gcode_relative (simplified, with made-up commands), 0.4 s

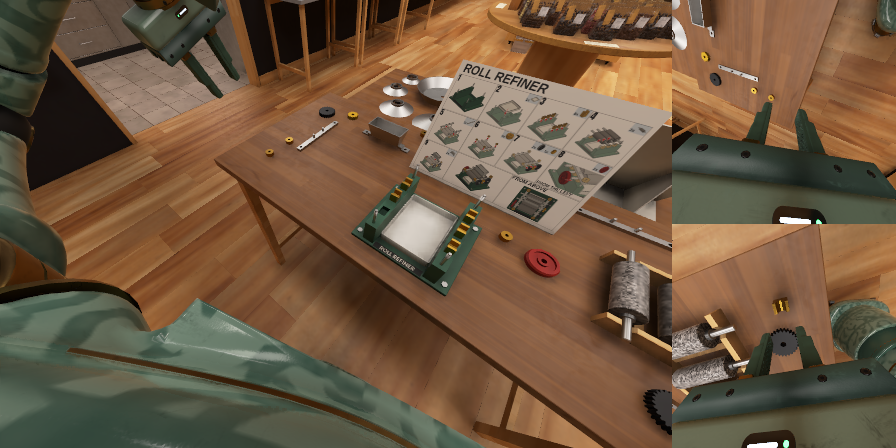R 302 -556 914, 0 1 -100, -94 35 0, 34. L 462 378 1145, 36 0 -93, -90 26 -34, 34. Base. Camera 150 28 1318, 53 23 -82, 40 -92 0

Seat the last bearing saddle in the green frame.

T1 G91 G1 X-6.8 Y-19.2 Z-8.6 A-0.3 B0.2 C-0.4 S33.6
T2 G91 G1 X-0.3 Y-0.2 Z0.2
